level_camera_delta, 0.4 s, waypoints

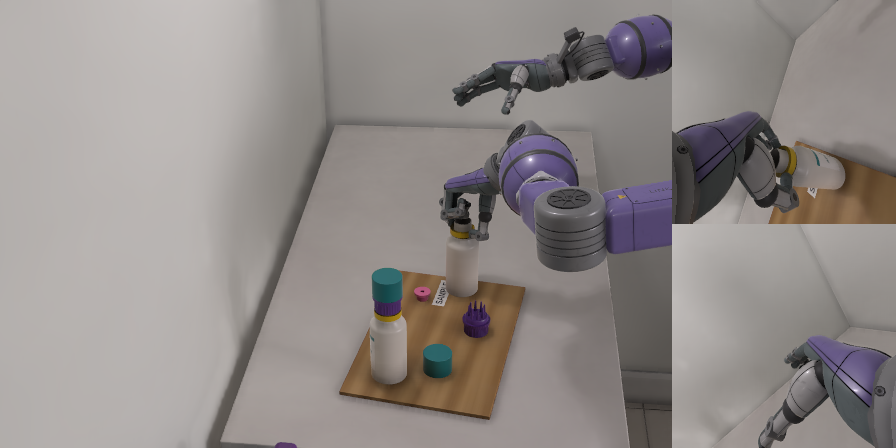R 240 804 1800, -70 36 -62, -67 0 75, 96, tips 15 -12 123, 21 106 124, 4 106 125, -13 107 122. L 173 939 1542, -27 94 -20, 63 1 -78, 23, tips 16 -21 106, 17 -72 107, 6 -45 62, -10 -43 56. Base. Camera 1063, -2 51 86, 100 4 0

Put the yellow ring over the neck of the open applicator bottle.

R500500500t500500500i500500500m500500500r500500500 L500500500500500500501t500501500i500499500m500500500r500500500 B500500500
